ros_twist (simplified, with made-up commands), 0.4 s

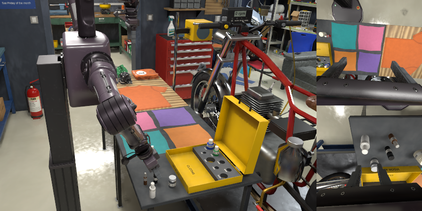R 281 -276 119, 42 4 -91, -10 100 0, 38. L 327 406 556, 0 0 -100, 0 100 0, 110. Base. Camera -23 -1205 897, 28 86 -42, 95 -30 2

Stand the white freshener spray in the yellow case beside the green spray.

right_twist: {linear: {x: -0.046, y: -0.021, z: -0.109}, angular: {x: 0.00, y: 0.00, z: -0.01}}
right_gripper: {position: 0.038}
left_twist: {linear: {x: 0.000, y: 0.000, z: 0.000}, angular: {x: 0.00, y: 0.00, z: 0.00}}
left_gripper: {position: 0.110}
cmd_vel: {linear: {x: 0.000, y: 0.000}, angular: {z: 0.000}}
